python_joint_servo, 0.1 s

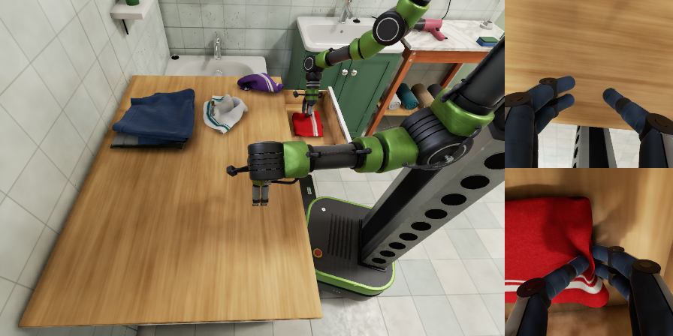R joints 27 11 42 25 -81 35, 379 -330 749, 1 -6 -100, 31 -95 6, 3, tips 0 -9 144, 12 11 147, -12 11 147. L joints 23 1 90 40 -93 88, 458 308 943, 0 0 -100, 34 -94 0, 32, tips 0 25 146, 12 -24 147, -12 -24 147. Torso joints 833. Base. Camera 380 705 1564, 15 -60 -78, -96 -28 3
right.servo_j([0.477, 0.189, 0.730, 0.435, -1.422, 0.605])
right.gripper.move(0.003)
right.move_thumb(0.000, -0.009, 0.144)
right.move_index(0.012, 0.011, 0.147)
right.move_middle(-0.012, 0.011, 0.147)
left.servo_j([0.409, 0.010, 1.574, 0.696, -1.620, 1.532])
left.gripper.move(0.032)
left.move_thumb(0.000, 0.025, 0.146)
left.move_index(0.012, -0.024, 0.147)
left.move_middle(-0.012, -0.024, 0.147)
torso.move(0.833)
base.move(0.000, 0.000, 0.000)

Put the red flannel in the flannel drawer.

right.servo_j([0.506, 0.227, 0.673, 0.406, -1.384, 0.576])
right.gripper.move(0.000)
right.move_thumb(0.000, 0.013, 0.133)
right.move_index(0.012, -0.009, 0.137)
right.move_middle(-0.012, -0.009, 0.138)
